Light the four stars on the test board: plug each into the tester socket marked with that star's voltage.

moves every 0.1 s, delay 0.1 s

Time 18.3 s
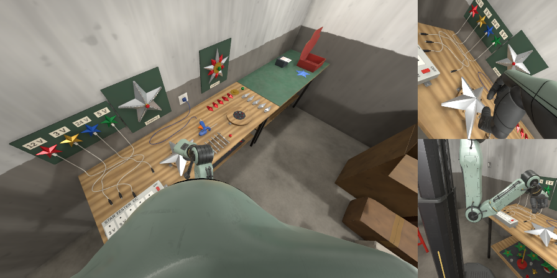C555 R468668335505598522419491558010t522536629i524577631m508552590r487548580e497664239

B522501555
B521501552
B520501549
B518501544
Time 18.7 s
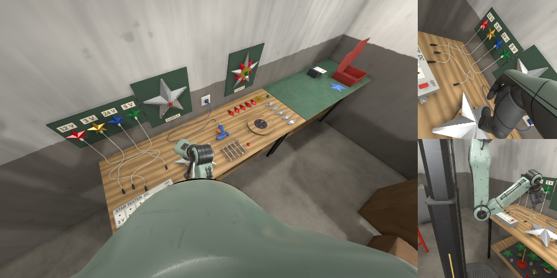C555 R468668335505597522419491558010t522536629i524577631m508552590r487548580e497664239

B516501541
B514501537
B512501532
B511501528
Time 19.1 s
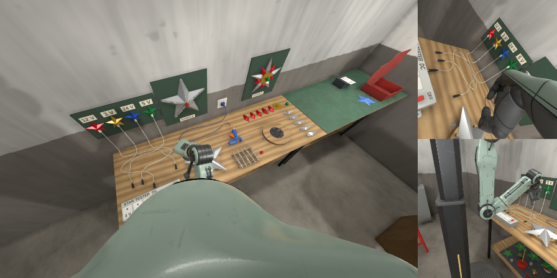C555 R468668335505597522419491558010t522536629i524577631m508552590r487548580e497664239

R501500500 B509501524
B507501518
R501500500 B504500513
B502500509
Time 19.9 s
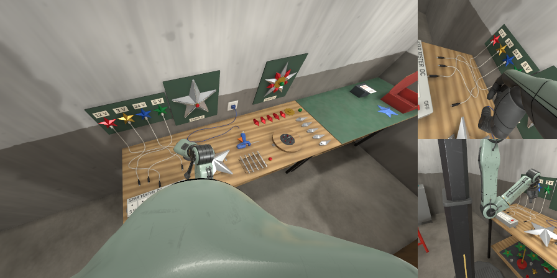C555 R469669336505597522419491558010t522536629i524577631m508552590r487548580e497664240

R496510504496495500500
R493518506494492500500
R491524508492489500500
R489528510490487501500
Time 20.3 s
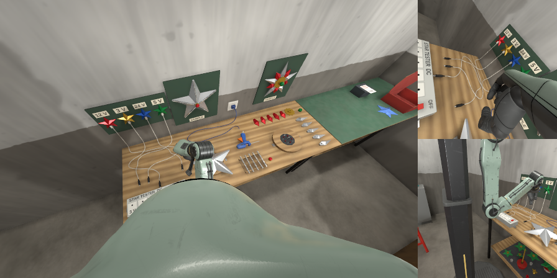C555 R465678338503599512412497547010t522536629i524577631m508552590r487548580e497664246

R489529510489486501500
R489530510489486501500
R489529510490486501500
R489529510490486501500
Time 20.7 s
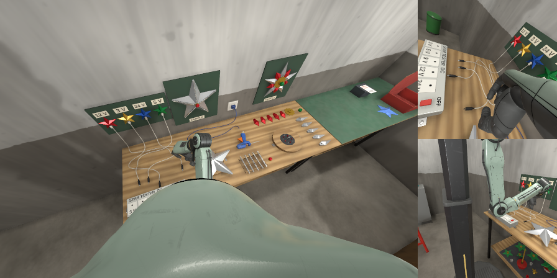C555 R460691342501600495404502527010t522536629i524577631m508552590r487548580e496663259

R488530509489487501500
R488530509489487500500
R489530510490486500500
R490528509491487501500
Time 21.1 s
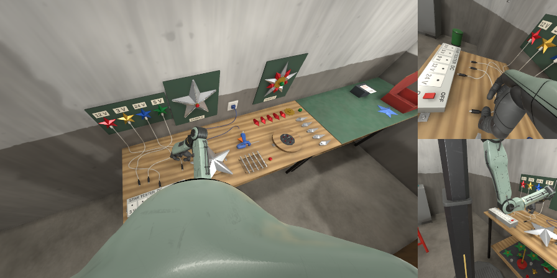C555 R456703345503598481400504508010t522536629i524577631m508552590r487548580e494659274

R491526508492489501500
R493524507492490501500
R494523506493490501500
R495522505494491501500
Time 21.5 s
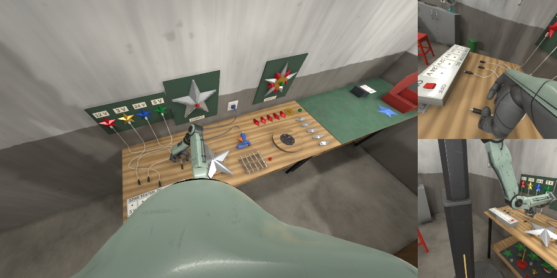C555 R452714347506595469400503491010t522536629i524577631m508552590r487548580e491653288

R496520503494492500500
R497518502495493500500
R499515502496494501500
R500511501497495501500
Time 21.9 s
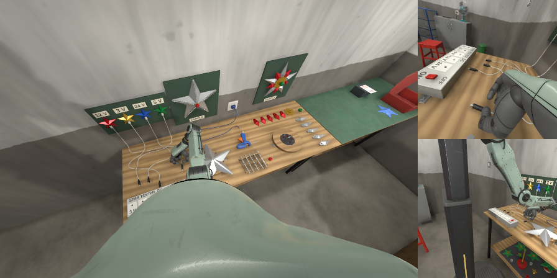C555 R451722348509592461402501479010t522536629i524577631m508552590r487548580e488645300

R500505500
R500502499
R500500499500500500500
hold
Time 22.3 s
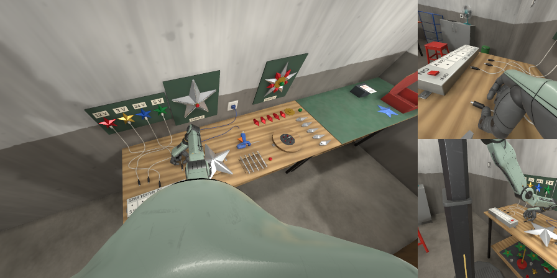C555 R451723348509591460403500477010t522536629i524577631m508552590r487548580e487643303

hold
hold
hold
R500504496
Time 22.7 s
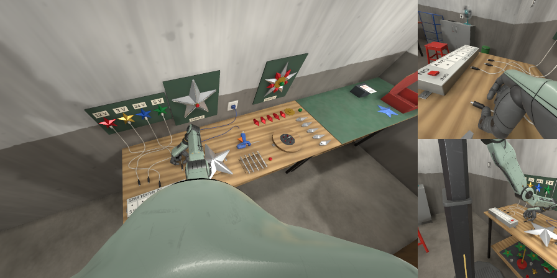C555 R451723348509591460403500477010t522536629i524577631m508552590r487548580e487643303

R500508492
R500511491500499500500
R499512493
R499511495
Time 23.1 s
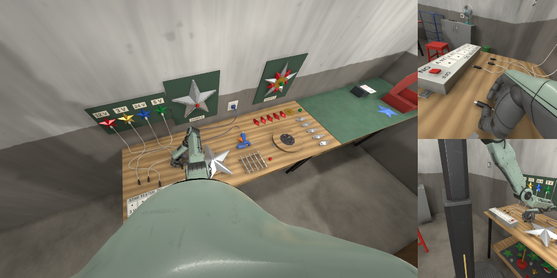C555 R451728344510591460403500476010t522536629i524577631m508552590r487548580e487644301

R500508498
Rt499499500
hold
Ri499500500
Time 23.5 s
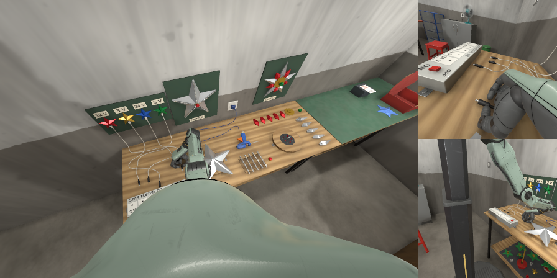C555 R451729345510591461403500476009t523536628i524577630m508552590r487548580e487644302

hold
Rt498499502i499501501
hold
Rt499500502i500499501
Rt499504501i500496501
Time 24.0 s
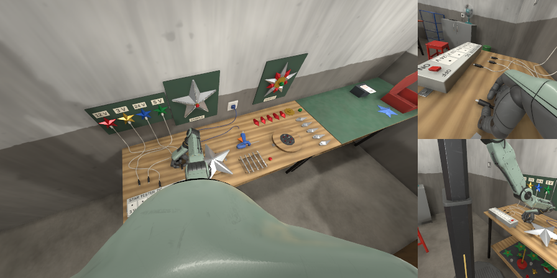C555 R451729345510591461403500476009t523536628i523577630m508552590r487548580e487644302

hold
Ri501495500
Ri501495500
hold
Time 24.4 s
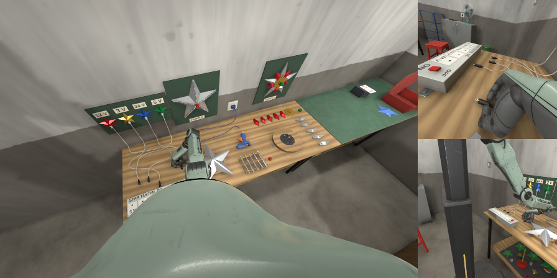C555 R451728345510591461403500476004t523539628i524572630m508552590r487548580e487644302

Rt499502501i500496501
Rt499502501i500496501
Rt499499500i499500500
Rt499501499i500498498m500500499r500500499
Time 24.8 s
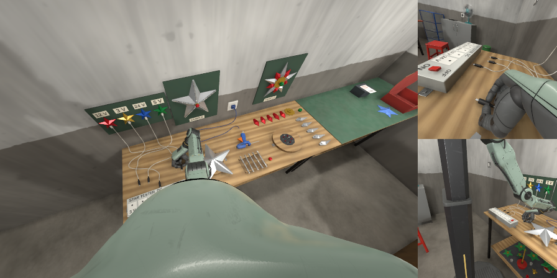C555 R451728345510591461403500476001t524540629i525568631m508552590r487548580e487644302

Rt500505498i501495497m500500496r500500496
Rt500508498i501493497
Rt500507498m500500496r500500496
R500502499t499508498i501493498m500500496r500500497
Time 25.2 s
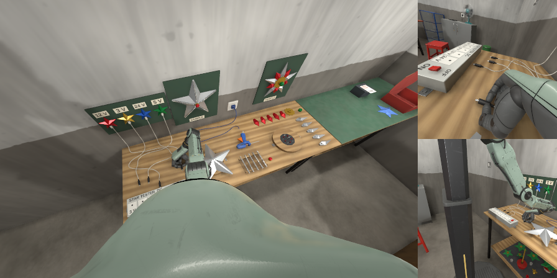C555 R451729345510591461403500476000t524541627i525567629m508553586r487548576e487644302

R500500499m500500496r500500497
R499497499501501499500i501493497m500500496r500501497
R497494498503502498500t500508497m500500496r500501497
R495491495506503498500t501508497m500500496r500501497
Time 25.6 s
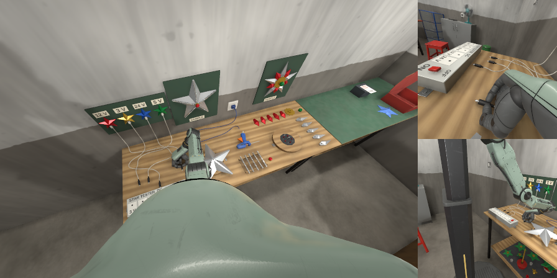C555 R451727344511592462403502477000t522541628i525567630m508553580r487549572e487647297

R495490493508503497500t501505498i501495498m500500497r500501497
R495490491508504496500t501506498i501494497m500501497r500501497
R494489490509505496500t501507497i501493496r500501498
R493489488510505496500t502509497i502492496r500502499
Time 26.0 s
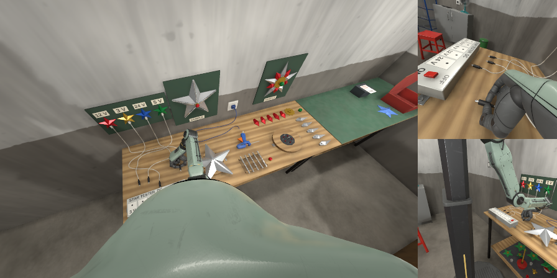C555 R449723342513595472402509483000t522541628i525567631m508553577r486550568e488655283

R492488486511506496500t502509496
R491488484513507496500
R491488483514508495500i501491495
R491488482515508494500
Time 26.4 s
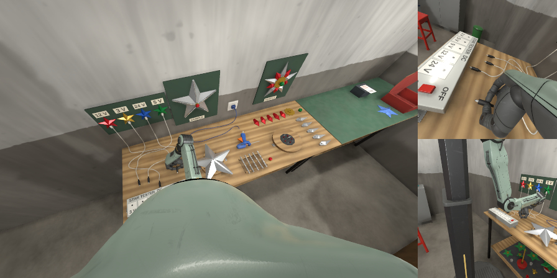C555 R445718335519598491402518498000t523542628i525567631m508554576r486552568e490661265

R490489481516508495500
R490490481516508495500
R491490481515507495500
R492490482515507495500
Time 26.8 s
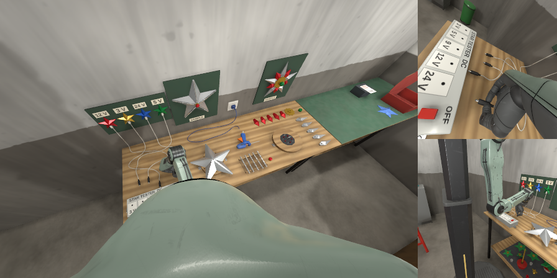C555 R441713328527596512404525515000t523542628i525567631m508554576r486552568e495664247

R492491482516508495500
R492492481516508495500
R493493481516507495500
R493493481516507496500
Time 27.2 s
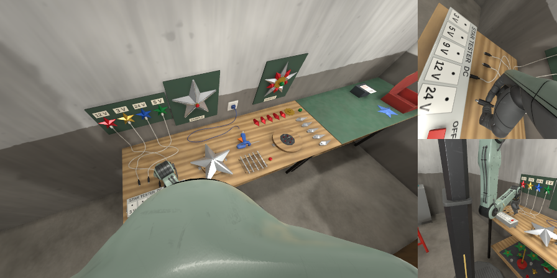C555 R438708321537588531409527532000t523542628i525567631m508554576r486552568e503664236

R493494482516507496500
R494496483516507496500
R494496483516506496500
R494497483516506496500
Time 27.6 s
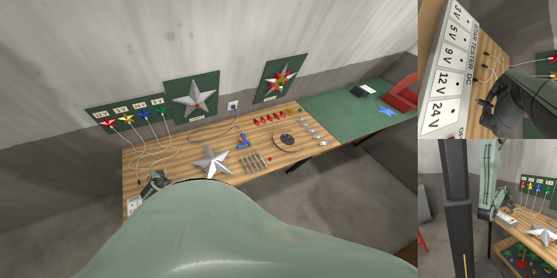C555 R435705314546576547415522548000t523542628i525567631m508554576r486552568e511663234

R495497482516507496500
R495497482517507497500
R495498483517506497500
R495499483517506497500
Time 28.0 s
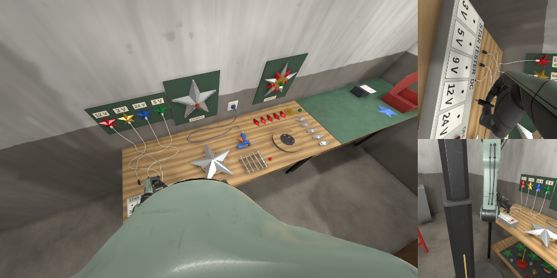C555 R434703306554560559421512560000t523542628i525567631m508554576r486552568e512663239

R495499483516506497500
R495500484515506497500
R496503487513505498500
R497507490509504499500
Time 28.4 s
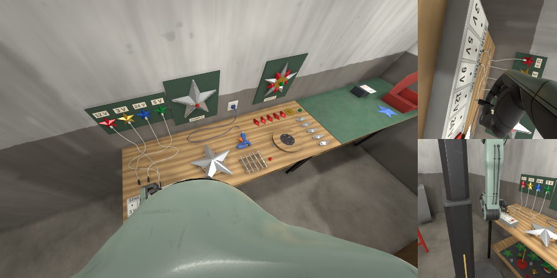C555 R432703300561543567426499568000t523542628i525567631m508554576r486552568e506664242

R499510494505502499500
R500510498
R501507500t501507497i501493497
Rt501505498i501495498r500500499
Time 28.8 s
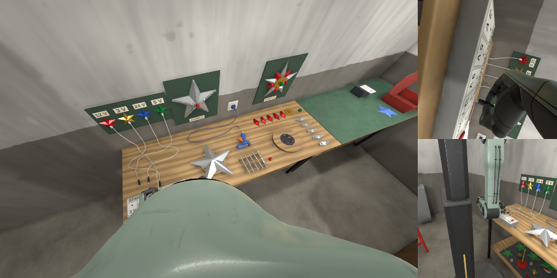C555 R432707298562539568428496569000t523542628i525567631m508554576r486552568e503664242

R500501500t501504498i501496498
Rr500499500
Rr500499501
hold
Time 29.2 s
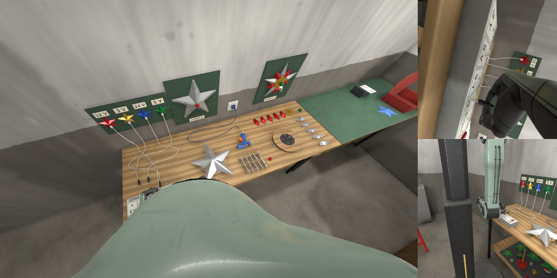C555 R432707298562539568428497569000t523541628i525567631m508554576r487551568e503664242

R500501501
R500502501500500501500i501495497
R500503501
R500505500
R500505500
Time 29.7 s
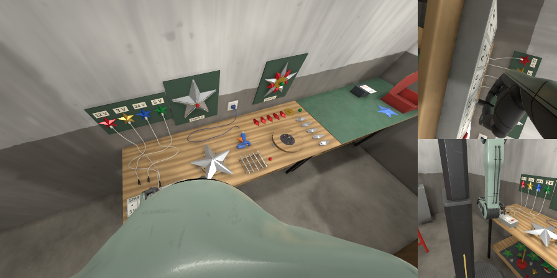C555 R432708298562540568428496569000t523541628i525567631m508554576r487551568e503664242

R500505500
Rt501505498r500501499
Rt502506498i501494497
Rt502507498i501493497
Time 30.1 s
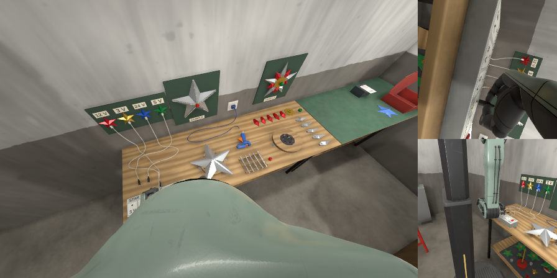C555 R431709298562540568428496569000t522541628i525567631m508554576r486552567e503664242

Rt502508497i501492496
Rt502510496i501491495
hold
Rt503511495i502490495
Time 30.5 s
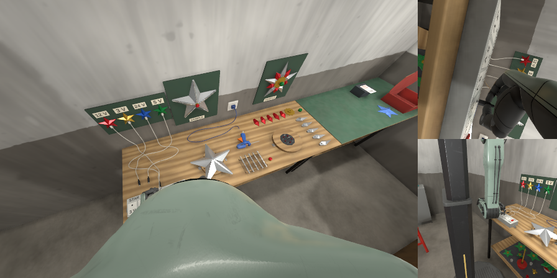C555 R431709298562540568428496569000t522541628i525566631m508554576r486552567e503664242

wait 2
R500503501t504518491i504484490m500500501r500499501
Rt505525486i505478485
R501505500
R502509501m500500499
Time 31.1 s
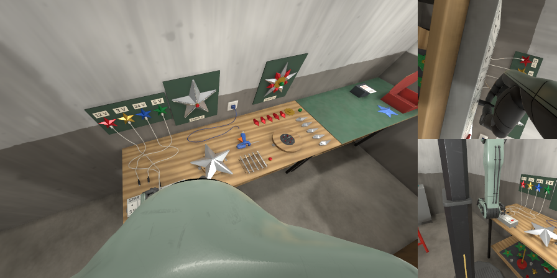C555 R431710298562540568428496569000t522542628i525566631m508554577r487551568e503664242

R502511501
R502510501
R502510502t504524486i505477484r500501499
R502510502500500499500
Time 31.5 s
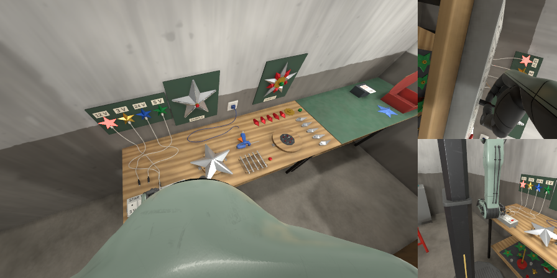C555 R431712299562540568428495569000t521542628i525567631m508554576r486551568e502664243

hold
hold
R501506502t506522488i505479485
R501505502t502510495i502489494
R500502502t500499500i500499500
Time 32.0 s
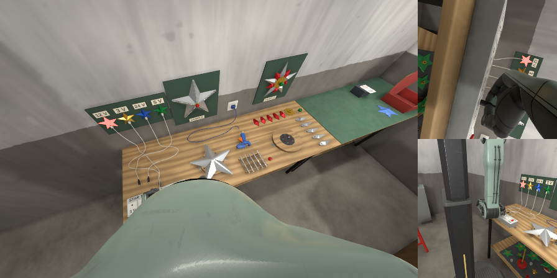C555 R431712298562540568428495569000t519543628i525566631m508554576r486552567e502664242

R499499501i500501500
R498496499
R496493497t501500500i500502500
R492492495498499500500t500499499i500502500
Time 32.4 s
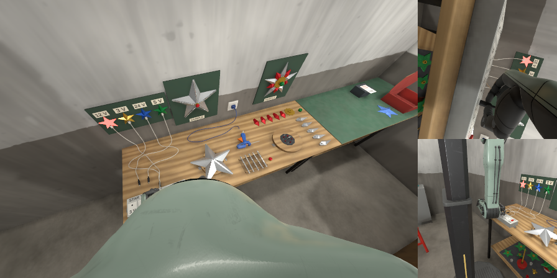C555 R431711298562540568428496569001t519540628i525568631m508554576r486552567e502664242

R488494494495498500500t500495500i499506500m500499502r500499502
R484496495490496501500t502493501i499509500m500499507r500497507
R483496498486494502500t502495501r500497508
R483497501484493502500t502499501m500500507r500498508
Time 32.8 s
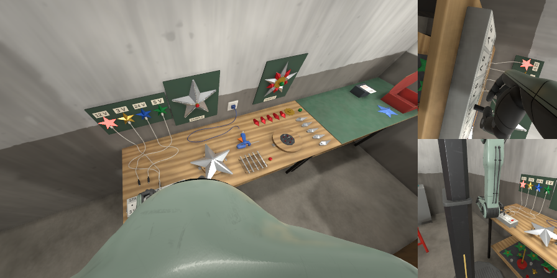C555 R425709295559548566424503565010t520535628i524575631m508552580r487550572e501664242

R484498504483492503500t501501500m500500507r500499506
R485499507483492503500m500500506
R487500510483492503500r500500502
R487500512483491504500
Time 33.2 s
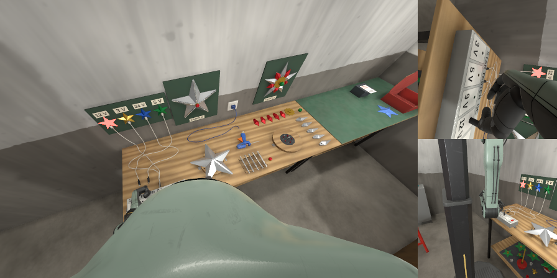C555 R418709297550565557417516554011t522535629i524578631m508552588r487548579e501664241

R488501512483491504500
R490503513484491504500
R490504514484491504500
R490505515484491504500
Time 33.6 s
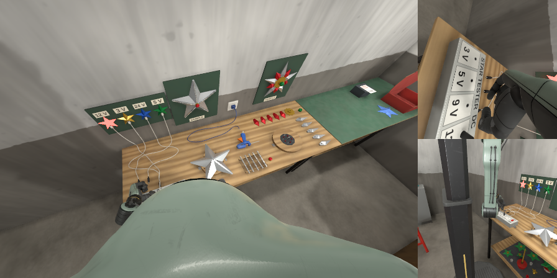C555 R412711303538582543409523535011t522535628i524578631m508552589r487548579e498664241

R490505515484491504500
R491507515483492504500
R491507516483492504500
R492507516484491505500
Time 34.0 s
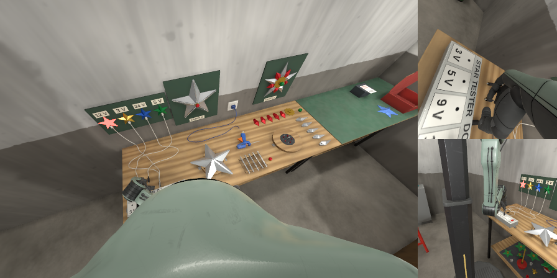C555 R408713308529592527405525519011t522535629i524578631m508552589r487548579e490664247

R492507516484491505500
R492508516484491504500
R492508516484491504500
R493508517483491505500
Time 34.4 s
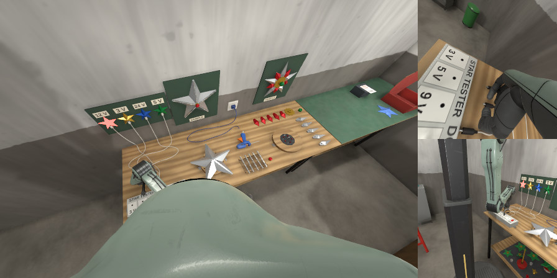C555 R404717314521598507402521499011t522535628i524578631m508552589r487548579e482662258

R493508517484491505500
R494508516485491504500
R494508514486492504500
R495507513487493504500
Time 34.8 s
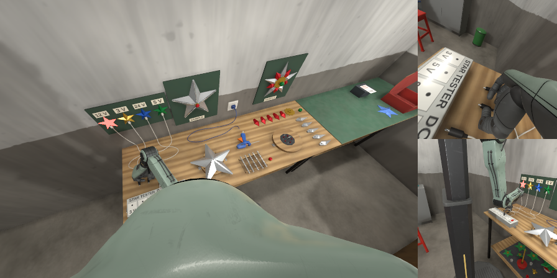C555 R400721321514598484403511480011t522535629i524578631m508552589r487548579e473656274

R496506512488494504500
R496504510490494504500
R498502507492496503500
R499501504495498502500
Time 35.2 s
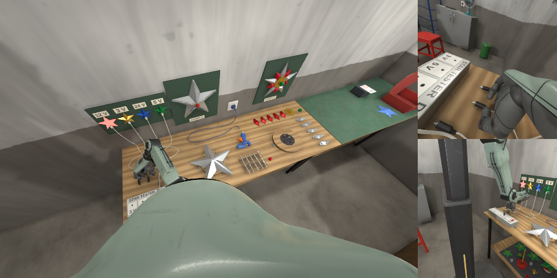C555 R398723325511595469405501470011t522535629i524578631m508552589r487548579e466648287

R500500502498499501500
hold
hold
hold
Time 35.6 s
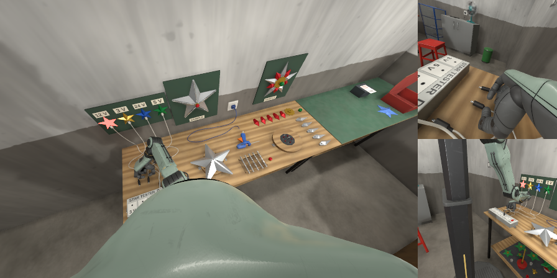C555 R398723325510594468405500469011t522535629i524578631m508552589r487548579e466647289

hold
hold
hold
R501503496
R502507493
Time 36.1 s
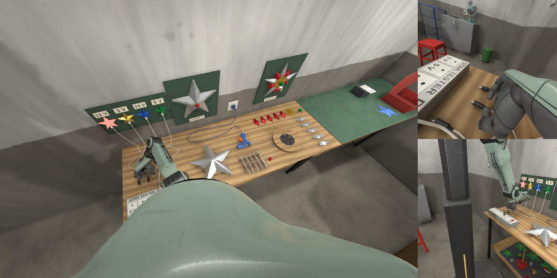C555 R399724324510594468405500469011t522535628i524578631m508552589r487548579e466647289

R502511492
R501512493
R501510496
R501507499
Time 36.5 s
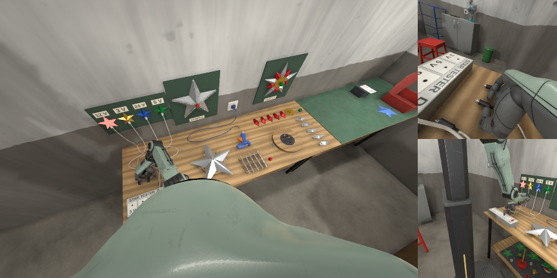C555 R399728322510594468405500469011t522535628i524578631m508552589r487548579e466648287

R500503500500499500500
hold
hold
Rt500501501i500498500
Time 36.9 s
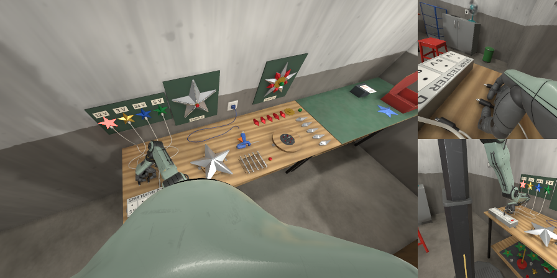C555 R399728322511594468405500469010t523535628i524577630m508552589r487548579e466648288

Rt499504500i500495500
hold
Ri500495500
Rt500502501i501495501
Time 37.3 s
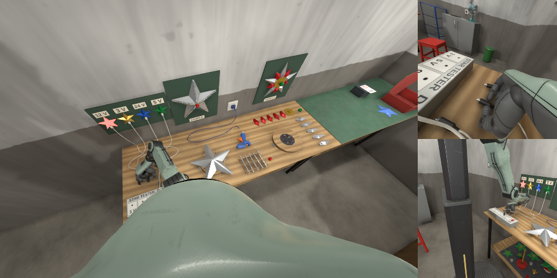C555 R399729322511594468405500469005t522538628i524572630m508552589r487548579e466648288

Rt500502501
Rt500502501i501495500
Rt499503501i500495500
Rt500501500i500498499
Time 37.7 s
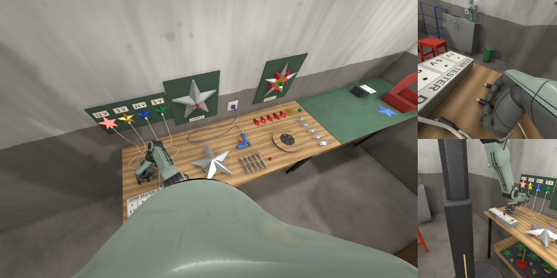C555 R399728322511594468405500469001t523540629i525567631m508552589r487548579e466648288

Rt500504498i501496497m500500497r500500497
Rt501507496i502493495m500500496
Ri501493496r500500496
Rt501508497i501492496m500500496r500500497
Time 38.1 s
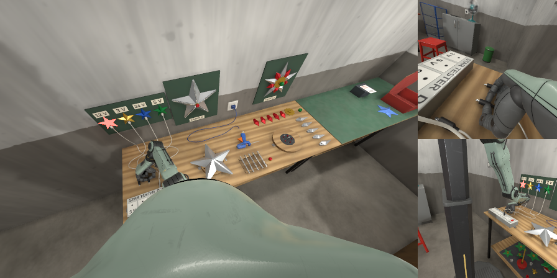C555 R399729322511594468405500469000t523541627i525567630m508552585r487549576e466648288

R500500500i501492497m500500496r500500497
R501498500m500500496r500500497
R501494499501501499500m500500496r500501497
R502490498503502498500t500505498i500495497m500500496r500501497
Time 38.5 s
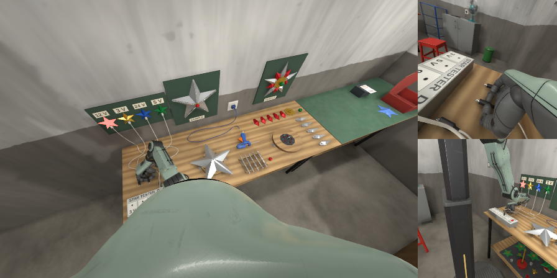C555 R399727322511594468405501469000t523541628i525566631m508553580r487549572e467649286

R504488496506504497500t500503499i500497498r500501497
R505486494508505496500m500501497r500501497
R507485492509505496500t501504499i501495498
R508483491510506496500t501505498i501494497r500501498
